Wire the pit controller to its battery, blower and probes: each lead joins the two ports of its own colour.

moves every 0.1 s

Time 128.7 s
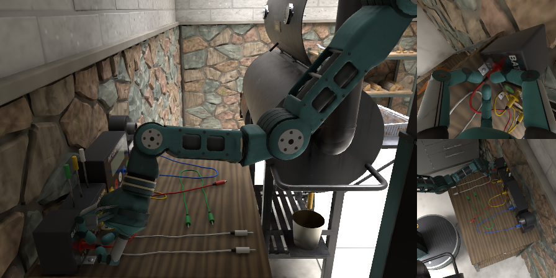C522 R441609380438578505464466587017t500483636i514508637m485509636e536559405

R502496501499490502500
R504493505498482505500
R505490511498474507500
R506490515499469508500
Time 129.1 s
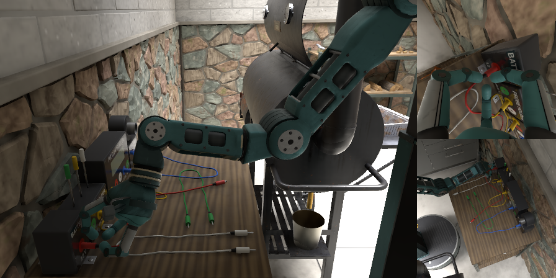C522 R443606382434574489447465577017t500483636i514508637m485509636e537561409

R506491518499468508500
R506493520500468508500
R506493522502468507500
R507495524504467507500
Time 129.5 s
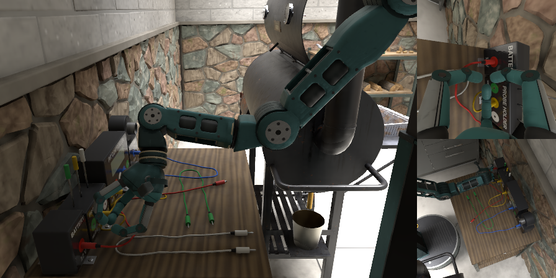C522 R446602389438567459423457546017t500483636i514508637m485509636e533558417

R508496525505467507500
R510497526506467506500
R511498527507468505500
R513499528508468504500
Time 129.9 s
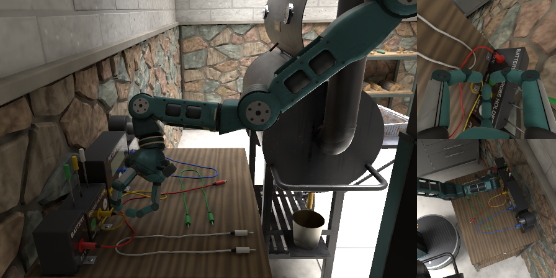C522 R450601400457566439415447503017t500483636i514508637m485509636e525549425

R516500528508468504500
R518500528509468503500
R520501528510468502500
R522502528511468501500
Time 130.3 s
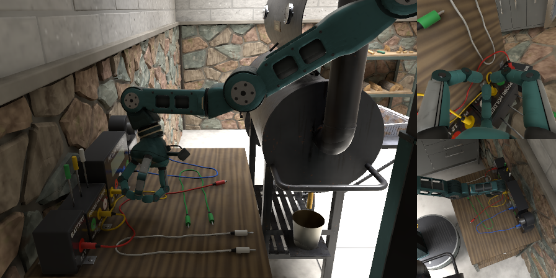C522 R458602412483573433426446460017t500483636i514508637m485509636e519540429

R524503528511468500500
R525503528511468499500
R526502528510468498500
R527502527510468497500
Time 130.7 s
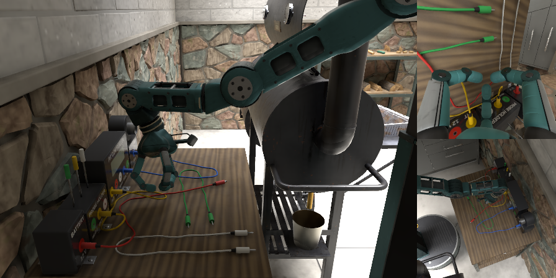C522 R469603424513582444453455424017t500483636i514508637m485509636e518539429

R528503526509468496500
R528503526508467495500
R527502525507467495500
R526501524506467496500
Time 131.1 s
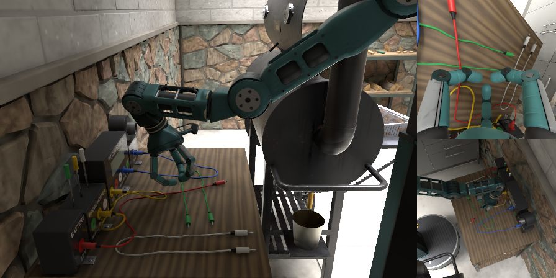C522 R481604436539586466491467406017t500483636i514508637m485509636e522546427

R525501523505467496500
R524501522504467495500
R522502520504467495500
R519502517503467495500
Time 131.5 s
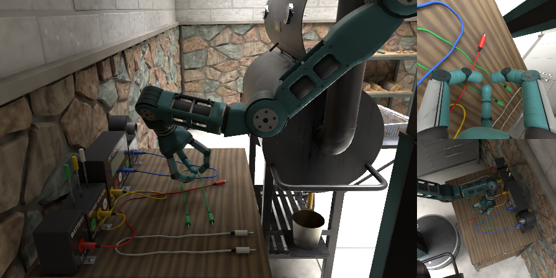C522 R492604446554584494534472410017t500483636i514508637m485509636e532556423

R516502514502467496500
R511503510501471497500
R506503505500477497500
R503502502500486498500
